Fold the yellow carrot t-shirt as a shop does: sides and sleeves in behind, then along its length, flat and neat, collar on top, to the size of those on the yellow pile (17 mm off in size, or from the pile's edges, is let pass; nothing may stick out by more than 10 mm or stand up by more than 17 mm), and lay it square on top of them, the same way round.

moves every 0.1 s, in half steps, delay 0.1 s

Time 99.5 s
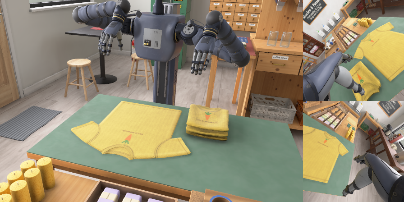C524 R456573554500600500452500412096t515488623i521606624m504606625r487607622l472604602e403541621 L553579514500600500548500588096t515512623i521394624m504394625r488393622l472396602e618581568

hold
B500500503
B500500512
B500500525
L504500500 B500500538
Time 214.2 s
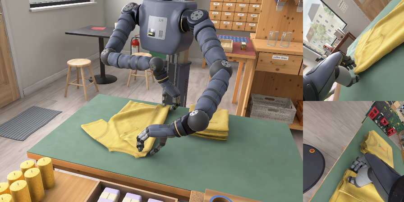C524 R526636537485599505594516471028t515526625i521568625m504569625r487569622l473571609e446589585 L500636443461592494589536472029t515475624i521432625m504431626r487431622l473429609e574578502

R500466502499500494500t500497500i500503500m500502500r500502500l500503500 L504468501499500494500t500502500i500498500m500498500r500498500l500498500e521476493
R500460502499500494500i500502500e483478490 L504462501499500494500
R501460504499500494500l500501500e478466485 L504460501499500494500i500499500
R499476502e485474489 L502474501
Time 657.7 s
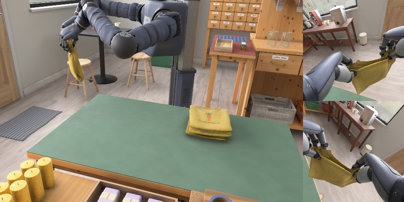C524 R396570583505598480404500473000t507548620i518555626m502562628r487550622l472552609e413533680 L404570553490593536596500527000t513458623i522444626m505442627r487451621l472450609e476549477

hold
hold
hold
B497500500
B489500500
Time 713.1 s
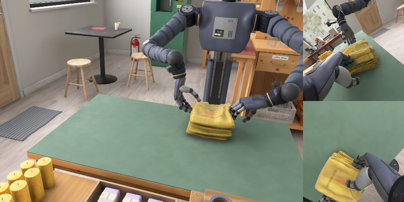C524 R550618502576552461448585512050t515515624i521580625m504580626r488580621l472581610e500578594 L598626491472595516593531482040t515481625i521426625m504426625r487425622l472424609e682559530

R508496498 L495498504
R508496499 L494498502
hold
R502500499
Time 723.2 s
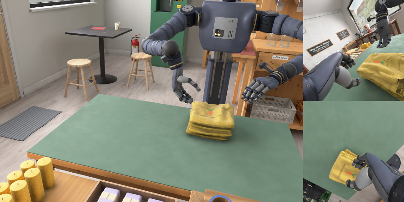C524 R547604497580543458457590511050t515515624i521579625m504579625r488580622l472581610e500574591 L603603489448583480564553555046t514483625i521423625m504423626r487422622l472420609e712549542

R493498498499502496500 L499496492514468491500
R497498497499502496500 L499496492514468491500t500501500m500499500
L499494490517468493500
R499500496499500498500 L497494490517470493500t500501500i500499500e465462484
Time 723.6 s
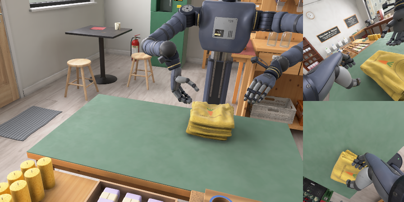C524 R546604496580541456460591511050t515515624i521579625m504579625r488580622l472581610e499574592 L604603487457588478553544572047t515484625i521422625m504422626r487422622l472420609e705534537

R497500497 L495496491516470491500e470476486
R497500497 L495496491514470491500m500499500r500499500l500499500e466484486
R499500496 L495496491515468493500e466490486
R499500496 L495496491517468493500t500501500i500499500r500499500e470498486
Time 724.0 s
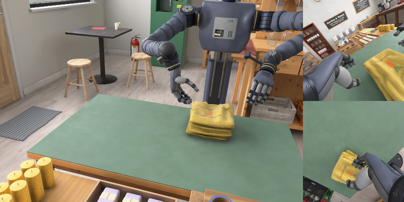C524 R545604495581540456461591511050t515515624i521579625m504579625r488580622l472581610e500574591 L603602485468593481534530589049t515485625i521421625m504421626r487421622l472419609e698528534

R499500496 L496498493517470493500
L496498493517470493500
R499500498 L495498491516472499500
R497500497 L497498490520476508500
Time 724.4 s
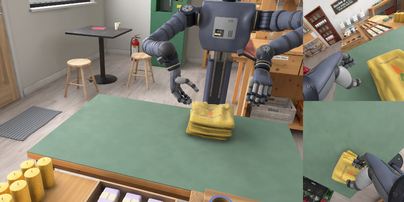C524 R545604494581540456461591511050t515515624i521579625m504579625r488580622l472581610e500574591 L603601483476596486513517598050t515485625i521421625m504421626r487420622l472419609e691527531

R499498496 L499500492523478513500
R501498496 L501500489523478513500
L499500490523478513500
R497500499 L498500492523480513500e493500498
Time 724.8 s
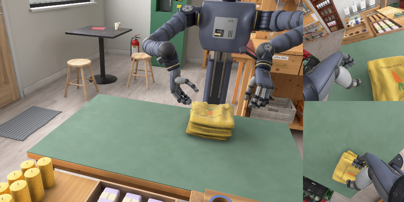C524 R545604494581540456461591511050t515515624i521579625m504579625r488580622l472581610e501573590 L602602482470595496498503600050t515485625i521421625m504421626r487420622l472419609e688527530

R497500497 L496500493521480514500e493500498
L497500490521478514500e493500498
R501500497 L498500492523478513500
R499500496 L498500492523478513500
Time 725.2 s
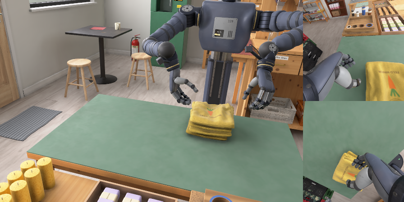C524 R544604493581540456461591511050t515515624i521579625m504579625r488580622l472581610e501573590 L601602480458590508480482596050t515485625i521421625m504421626r487420622l472419609e687527530

L496502493521480514500
R497498497 L496502493521480514500
L496502493523478513500
R499500498 L494502494523478513500
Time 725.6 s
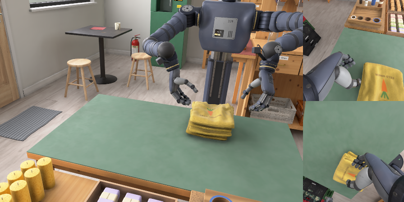C524 R544604492581540456461591511050t515515624i521579625m504579625r488580622l472581610e501573589 L600602479447583515468464588050t515485625i521421625m504421626r487420622l472419609e687529529

R499500498 L494502494523478513500
R499500496 L494504496523478513500
L494502496521480514500
R499500498 L494504496521480514500
